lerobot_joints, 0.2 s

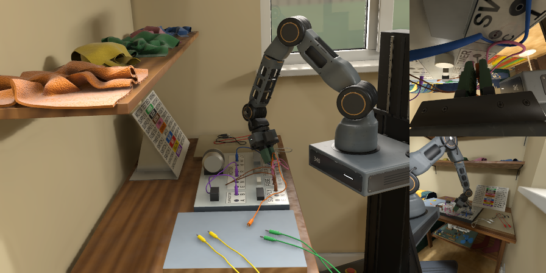R joints 52 37 121 -156 -52 13, 289 -192 73, -3 55 -84, -100 -9 -3, 10. Torso joints 498. Base. Camera 1025 1191 676, -32 -90 -31, -93 35 -6
{"j1.pos": 51.5, "j2.pos": 37.2, "j3.pos": 120.9, "j4.pos": -156.4, "j5.pos": -52.5, "j6.pos": 13.0, "grip.pos": 10, "t1.pos": 497.8, "forward.pos": 0.0, "left.pos": 0.0, "turn_left.pos": 0.0}

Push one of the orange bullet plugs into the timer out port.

{"j1.pos": 51.5, "j2.pos": 38.2, "j3.pos": 120.7, "j4.pos": -156.1, "j5.pos": -51.7, "j6.pos": 12.6, "grip.pos": 0, "t1.pos": 497.8, "forward.pos": 0.0, "left.pos": 0.0, "turn_left.pos": 0.0}
